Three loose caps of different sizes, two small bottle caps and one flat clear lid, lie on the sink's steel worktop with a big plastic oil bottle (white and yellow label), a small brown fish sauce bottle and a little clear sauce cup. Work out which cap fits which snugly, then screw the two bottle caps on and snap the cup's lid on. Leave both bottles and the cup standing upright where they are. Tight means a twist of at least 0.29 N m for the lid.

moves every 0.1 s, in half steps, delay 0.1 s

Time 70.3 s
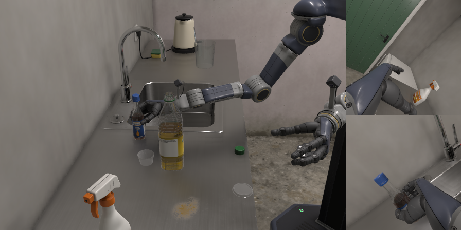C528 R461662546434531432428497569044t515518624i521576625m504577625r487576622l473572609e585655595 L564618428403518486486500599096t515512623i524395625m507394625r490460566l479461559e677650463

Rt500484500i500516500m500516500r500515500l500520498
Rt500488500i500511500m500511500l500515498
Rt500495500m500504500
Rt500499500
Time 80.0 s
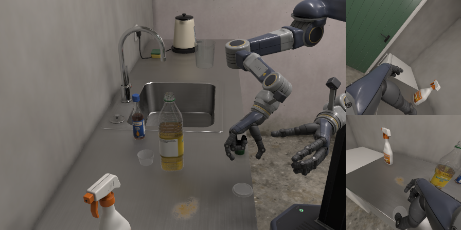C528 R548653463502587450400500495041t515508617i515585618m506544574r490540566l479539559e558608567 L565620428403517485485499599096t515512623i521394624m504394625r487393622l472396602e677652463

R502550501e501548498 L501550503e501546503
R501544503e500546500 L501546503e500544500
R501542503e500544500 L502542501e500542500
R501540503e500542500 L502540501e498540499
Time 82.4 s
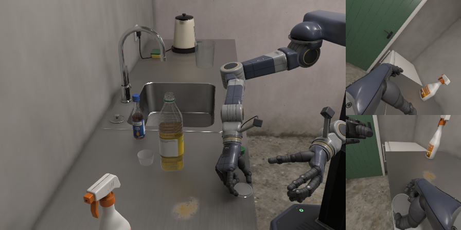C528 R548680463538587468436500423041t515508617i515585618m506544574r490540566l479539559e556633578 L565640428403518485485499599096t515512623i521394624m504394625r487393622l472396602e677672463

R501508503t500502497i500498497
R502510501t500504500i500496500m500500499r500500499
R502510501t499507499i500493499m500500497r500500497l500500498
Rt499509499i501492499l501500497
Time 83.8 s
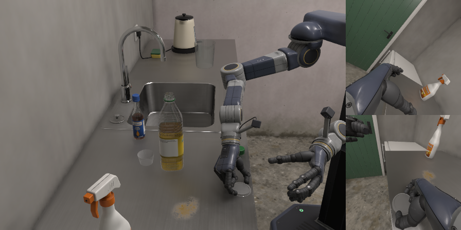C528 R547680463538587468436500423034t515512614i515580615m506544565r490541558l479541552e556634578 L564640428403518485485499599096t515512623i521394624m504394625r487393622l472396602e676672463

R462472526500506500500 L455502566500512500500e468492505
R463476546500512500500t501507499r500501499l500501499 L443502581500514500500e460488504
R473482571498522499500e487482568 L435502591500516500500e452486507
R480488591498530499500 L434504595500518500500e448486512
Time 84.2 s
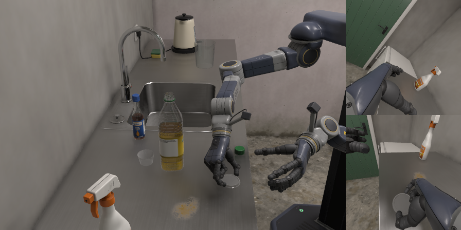C528 R538675469536587466432500426035t515512614i515580615m506545563r490542556l478541551e555632583 L555641441402518493493499600096t515512623i521394624m504394625r487393622l472396602e670671464

R485490601500534500500 L433502596499518502500e447482514
R486490604500536500500 L434502595499516502500e445480515
R485492601500536500500 L434504593500516500500e443478519
R480492597502534501500 L434506593500516500500e442476523
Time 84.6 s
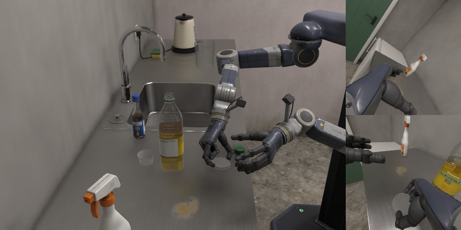C528 R533672492525586456414499449035t516512614i515580615m506545563r490542556l478542551e556627609 L538642465402517507507500600096t515512623i521394624m504394625r487393622l472396602e655666468

R472492590503534499500 L433502592500518500500e442474527
R465492585501536498500 L433502590498518499500e443472532
R455490579500536500500 L434504582500514500500e445470532
R445490571502534501500 L437504570500512500500e448468536
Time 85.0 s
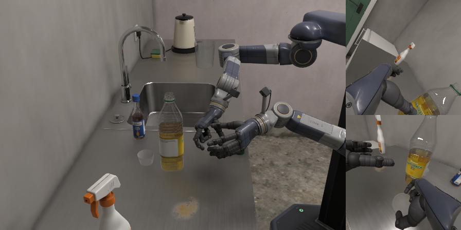C528 R526671512513586451404499474035t516512614i515580615m506545563r490542556l478542551e560626623 L523643486404517520520500598096t515512623i521394624m504394625r487393622l472396602e643660475

R435490563502534501500 L447506544e456470532
R427490558500536500500 L459506518
R422492553500536500500 L477502504
R421490549502534501500 L496498499
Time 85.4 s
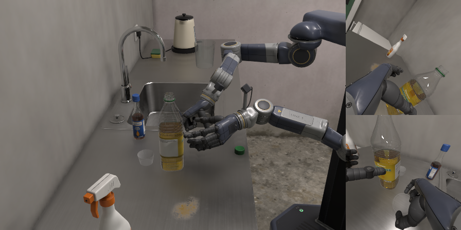C528 R512669525501586449400499497035t516512614i515580615m506545563r490542556l478542551e562626627 L512644495404517524524500597096t515512623i521394624m504394625r487393622l472396602e636655480

R426490547502532501500e494492489
R433490541500530500500e494492489 L505500498
R449492532500522500500e494494489
R465494523500516500500
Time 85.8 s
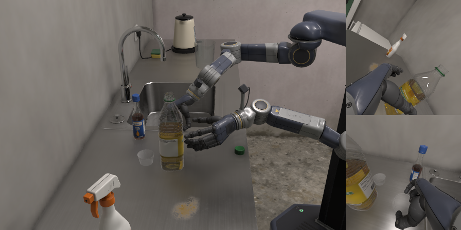C528 R495667535489587451402500521035t516512614i515580615m506545563r490542556l478542551e561625626 L511644495404517524524500597096t515512623i521394624m504394625r487393622l472396602e636655481

R482496513
R497496503501504503500
hold
hold
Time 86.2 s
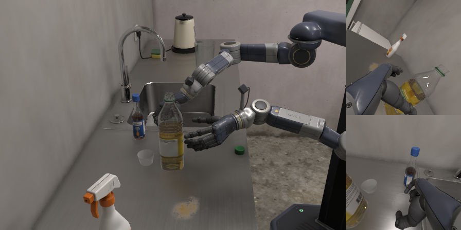C528 R489667539485587452404500529035t516512614i515580615m506545563r490542556l478542551e561625625 L511644495404518524524500597096t515512623i521394624m504394625r487393622l472396602e636655481

hold
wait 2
L505498498
hold
Rt502507499r500501500
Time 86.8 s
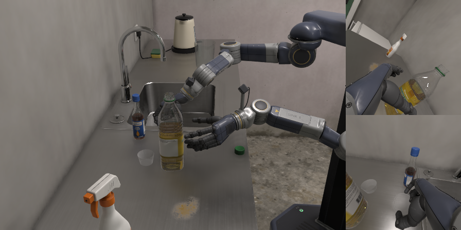C528 R489667538485587452404499529035t516512614i515580615m506545563r490542556l478542551e561625625 L511644495404518524524500597096t515512623i521394624m504394625r487393622l472396602e636655481

hold
hold
L481502505
L460506510
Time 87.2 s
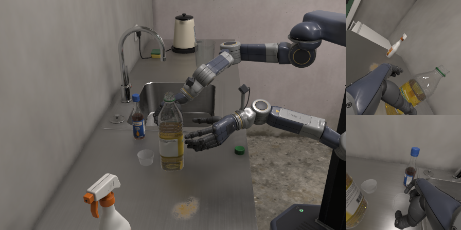C528 R489667538485587452404499529035t518512614i515580615m506545563r490543556l478542551e561625625 L511644495404518523524500597096t515512623i521394624m504394625r487393622l472396602e636655481

L447508514
L443510515t500496501i500504501m500504500r500504500l500503502
L450508513499500502500t500488501i500512501m500512500r500512500l500509505
Rt499507499 L464504510t500488501i500513501
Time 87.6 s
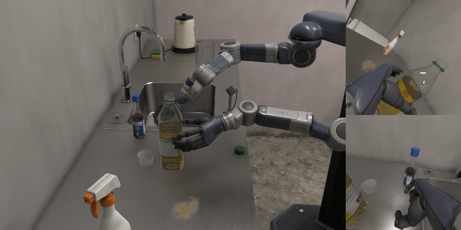C528 R489667538485587452404499529035t518512614i515580615m506545563r490543556l478542550e561625625 L500647498404517524524500597096t515512623i521395625m504394625r487394622l472396603e628648489

L483500504t500487500i500512500m500512500r500511500l500509504
L497498501t500489500i500506500m500512500r500511500l501510503
Lt500492501i500503501m500501500r500505500l501504501
Lt501475500i500512501m500503500
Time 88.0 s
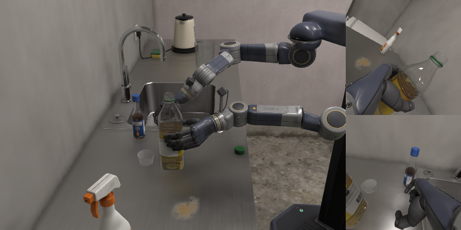C528 R489667538485587452404499529035t517513614i515580615m506545563r490543556l478542550e561625625 L494648499404517523524500597077t515499624i521407625m504408626r487409622l473410609e625643495

Lt502459496i499521500m500508499r500504500
Lt502455493i499524499m500511499
Li499527498m500514498r500506500l500501501
L503500499
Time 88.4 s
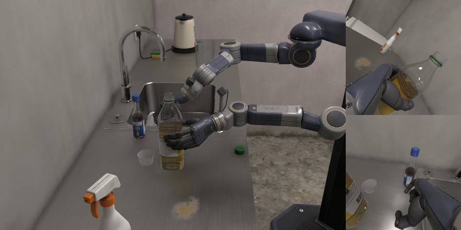C528 R489667538485587452404499529035t517513614i515580615m506545563r490543556l478542550e561625625 L494648499404517523524501597074t515496625i521407626m504407625r487408622l473409608e625643495

Lr501507500
hold
hold
R492496477 L508478497
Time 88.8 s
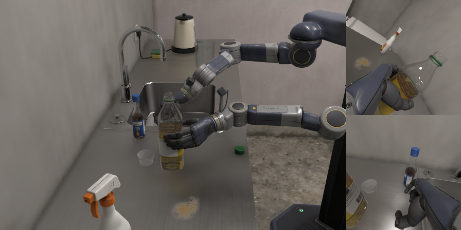C528 R489667538485587452404499529035t517513614i515580615m506545563r490543556l478542550e561625625 L494648499404517524524501597074t515496625i521407625m504407625r487408622l473410609e624643495

R479494453 L517458496501504498500
R472490438e475490432 L540458490502512501500e527520442
R471486431e477490425 L567472483501520503500t505457492m501514499l500502501
R469484424e477488410 L588486478499526502500
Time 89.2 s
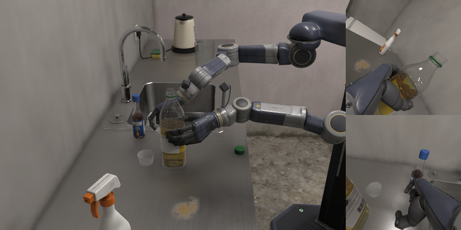C528 R484667530486587452404500529035t517513614i515580615m506545563r490543556l478542550e557624616 L497643498405518527528500596074t513496624i520407625m503407625r487407622l473410609e627646489

R463486413e483490395 L598486478499530502500
R457488411e491498383 L605490478500534500500
R459494416e500496382 L605488478501534503500
R474510441 L604492480501534503500
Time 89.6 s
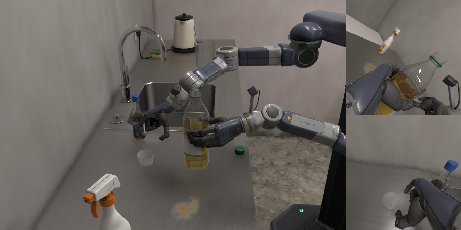C528 R475664512486587452404500528035t517513614i515580615m506545563r490543556l478542550e553622595 L518642493413518546547499588074t513496624i520407625m503407625r487407622l473411609e645656468

R489524472 L600494480500532500500
R500528496 L586496482499528502500e584458427
L564508488499522502500t506457493i501527499l499501500e565460448
R503502503 L539520493500514500500e541476471
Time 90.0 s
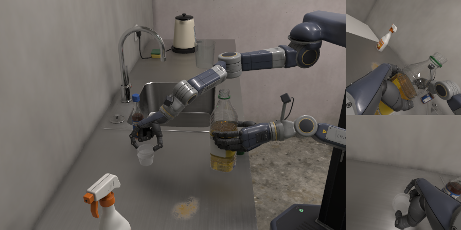C528 R471669503485587453404500529035t517513614i515580615m506545563r490543556l478542550e554623583 L538642489425518564565499576074t513496624i520407625m503407625r487407622l473411609e665654451

R503500503 L518528498e518498492
L506524500e506508502
L504510501e499504502
Le498498499
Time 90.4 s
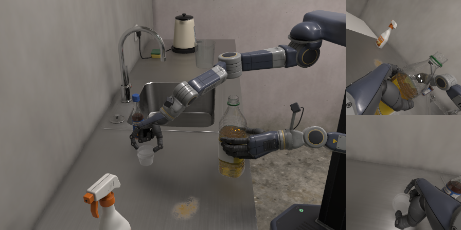C528 R471669503485587452404499529035t517513614i515580615m506545563r490543556l478542550e554623583 L543647488429517568569500572074t515496624i521407625m504407625r488408622l472411609e671653449

hold
hold
hold
R502500501
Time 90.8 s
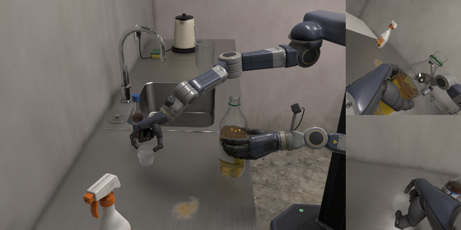C528 R471669504485587452404499529035t517513614i515580615m506545563r490543556l478542550e554623583 L544648488429517568570500572074t516496624i522407625m504407625r488408622l472411609e671653449

R502504501
R500506500
R498508499
R500508500 Lt502457492r499507500l501500500
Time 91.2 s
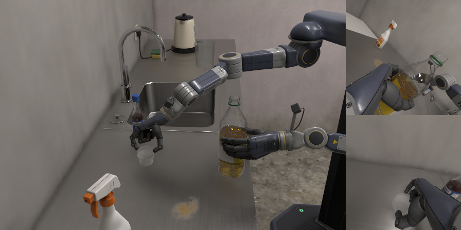C528 R471670503485587452404499529035t517513614i515580615m506545563r490543556l478542550e554624582 L544648488429517568570500572074t516496624i522407625m504407625r488408622l472411609e671653449

R502508501
R502508501
R502506501t499507499
R502506501
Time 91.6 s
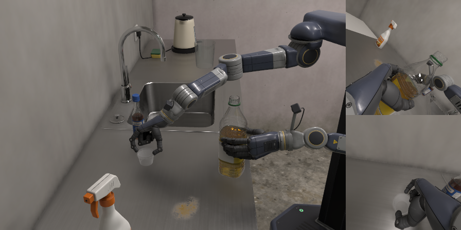C528 R470672503485587452404499529035t517513614i515580615m506545563r490543556l478542550e554625582 L544648488429517568570500572074t516496624i522407625m504407625r488408622l473411609e671653449

R504506501
R504508501
R502512501
R502514501
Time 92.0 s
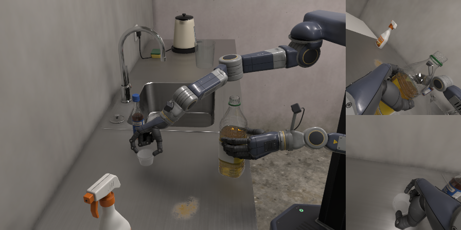C528 R470673503485586452404499529035t517513614i515580614m506545563r490543556l478542550e554626582 L544648488429517568569500572074t516496624i522407625m504407625r488408622l473411609e671653449

R504518501501500498500
R502520501 Lt501457493l500501501
R502524501
R504528501
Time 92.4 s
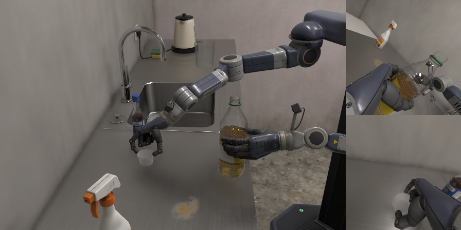C528 R470673503485586452404499529035t518513613i516580614m506545563r490543556l478542550e554626581 L544648488429517568569500572074t516496624i522407625m504407625r488408622l473411609e671653449

R504530501
R502532501
R502536501
R498502499500500500500 L498498499500500500500
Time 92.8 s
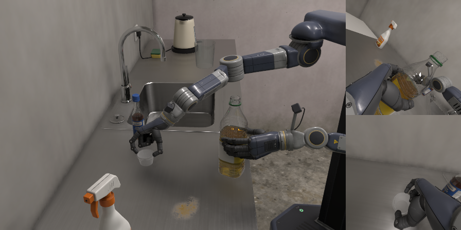C528 R470674503484586452404498528035t519512613i516580613m506545563r490543556l478542550e555627581 L544648488429517568569500572074t515496624i522407625m504407625r487408622l473411609e671653449

R500502500501500498500
Rt497508498i500493498
R506506502
hold
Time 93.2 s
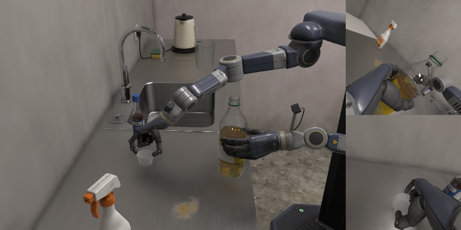C528 R470674503484586452404499528035t517512613i515580614m506545563r490543556l478542550e554627581 L544648488429517568569500572074t516496624i521407625m504407625r487408622l473411609e671653449

hold
R505504504501500498500t500507499
R506500502
R504496501501500498500t500505500i501494499
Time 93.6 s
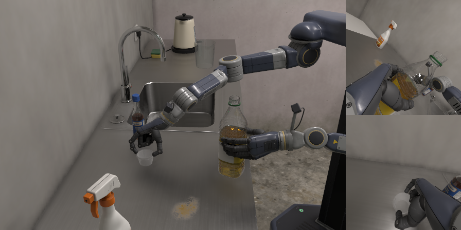C528 R470674503485586452404499528035t517513612i515581613m506545563r490543556l478542550e554627582 L544648488429517568569500572074t516496624i521407625m504407625r487408622l473411609e671653449

R504494501t500502500i500498500
R504490501t500499501i500501501 L502500501
R502488501t500498504i500503504
R502488501t500497505i500504506
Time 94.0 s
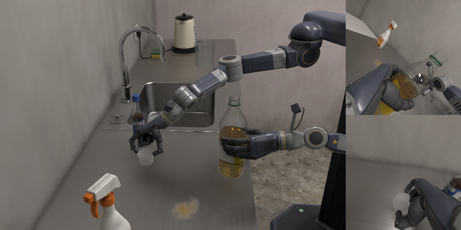C528 R470673503485587452404500528035t517513613i515581613m506545563r490543556l478542550e554626582 L544648488429517568569500572074t516496624i521407625m504407625r487408622l473411609e671653449

R504488501t500493509i500509511m500499505r500498503l500498504
R504484501t500493508m500498507r500497504l500499503 Lt500457493i499527499m501514499r501508500l501501500
R502474501t499494506m500498508r500499505l501498506
R505464504t500498502i500501501m500500506r500499503l501499502
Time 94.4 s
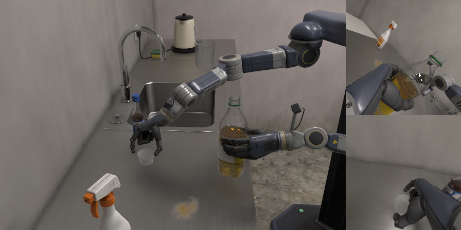C528 R471670503485587452404500528048t517504623i515591625m506543569r490541559l478541553e554624582 L544648488429517568569500572074t515496624i521407625m504407625r488408622l473411609e671653449

R521460512t501498501m500501504l500500502
R536466523t501498500r500500502l500500502e494484545
R540474524t498498500r500500502e495484545
R535482520m500500501r500500502
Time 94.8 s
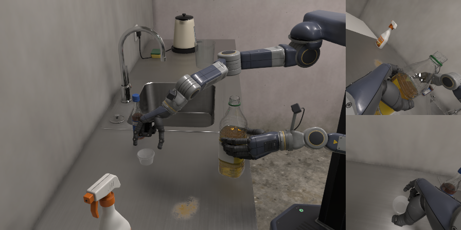C528 R474663505485586452404499528050t517502625i515592626m506544573r490540562l478540556e553622588 L544648488429517568569500572074t515496624i521407625m504407625r488408622l473411609e671653449

R524492511t498500500r500500502l500500502
Rr500500502
Rr500500502
Rl501499501
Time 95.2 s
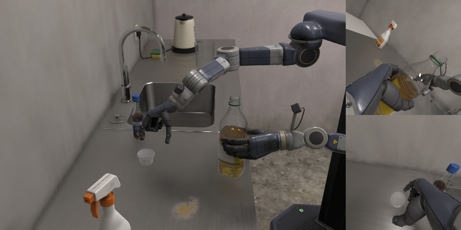C528 R479660508485586452404499528051t515502625i515592626m506544574r490540565l478540559e553620594 L544648488429517568569500572074t515496624i521407625m504407625r488408622l473411609e671653449

R502498501
Rt500499500i501502500m499500504
Rt500494500i504507500m499505523
Rt500490500i506510500m498528544
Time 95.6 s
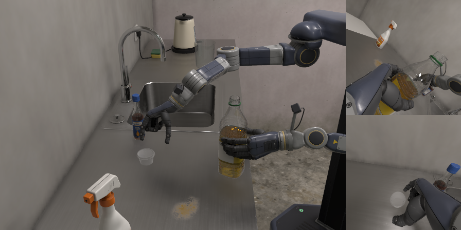C528 R479660508485586452404500528052t515501625i516593626m506543577r490540566l479539560e553620593 L544648488429517568569500572074t515496624i521407625m504407625r488408622l473411609e671653449

Rt500488499i506509499m499552544
Ri505507498m498553526
Ri503504499m503537507
Rm502517500
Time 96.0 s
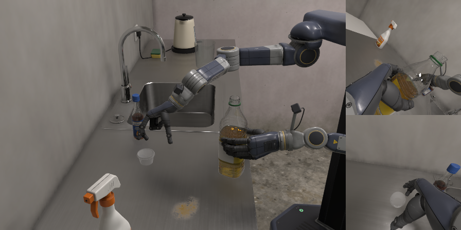C528 R479660508485587452404500528092t515489624i522604625m504589625r490540566l479539560e553620593 L544648488429517568569500572074t515496624i521407625m504407625r488408622l473411609e671653449

hold
hold
R525498507504498500500t500508501i500496501m500495500
R552498516509494499500t500516501i500488501m500488500
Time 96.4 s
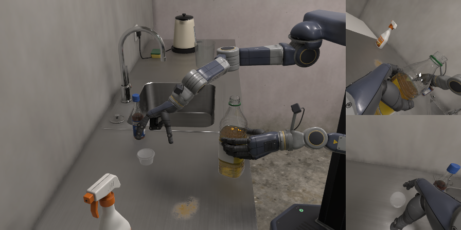C528 R479660508485587452404500528096t515488623i524606624m506606625r490540566l479539560e553620593 L544648488429517568569500572074t515496624i521407625m504407625r488408622l473411609e671653449

R577498523513488499500t500515501i500488501m500488500e500488539
R595500526518486498500t500512500i500488500m500488500e504482546
R607500528520484499500t500511500i500489500m500488500e504482545
R611500530520484497500t500507500i500489500m500488500e505482536
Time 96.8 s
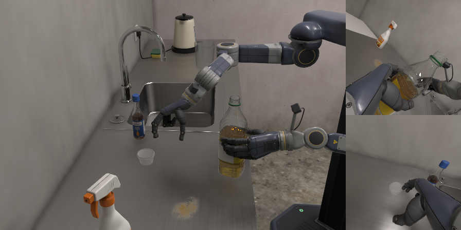C528 R497661513490592461402497520070t515506624i524591625m506591625r490540566l479539560e554617605 L544648488429517568569500572074t515496624i521407625m504407625r488408622l473411609e671653449

R613500530520484497500i500499500m500499500e506478530
R613500528520482497500t500507500i500499500m500499500r500500499l500501499e505480521
R613502524523482496500t500502500i500497500m500497500r500500501l500501500e502480505
R615502514523484496500i500497500m500496500r499500500e499476487
